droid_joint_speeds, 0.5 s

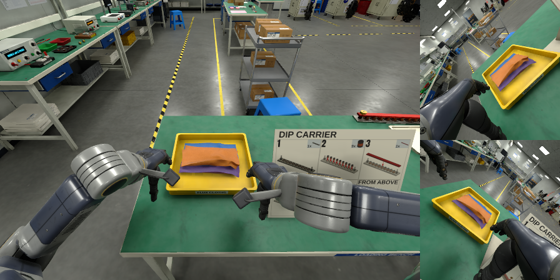R joints 50 82 -83 139 49 -92 78, 373 -122 182, 8 4 -100, 99 9 9, 96, tips 15 -12 123, 21 104 125, 4 106 125, -13 107 122, -28 104 103. L joints 46 52 -65 130 34 -103 41, 423 140 177, 8 0 -100, -98 17 -8, 96, tips 15 12 123, 21 -105 124, 4 -106 125, -12 -107 122, -28 -103 103. Torso joints 526. Base. Head 0 43. Camera 116 0 613, 73 0 -68, 0 -100 0

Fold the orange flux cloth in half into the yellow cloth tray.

[0.00, 0.00, -0.01, 0.00, -0.01, 0.00, 0.00, 0.00, 0.000, 0.000, 0.000, 0.000, 0.000, 0.000, 0.000, 0.000, 0.000, 0.000, 0.000, 0.000, 0.000, 0.000, 0.000, 0.18, 0.07, -0.08, 0.23, 0.28, -0.09, 0.21, 0.00, 0.000, 0.000, 0.000, 0.000, 0.000, 0.000, 0.000, 0.000, 0.000, 0.000, 0.000, 0.000, 0.000, 0.000, 0.000, 0.001, 0.000, 0.000, 0.000, 0.00, 0.00]
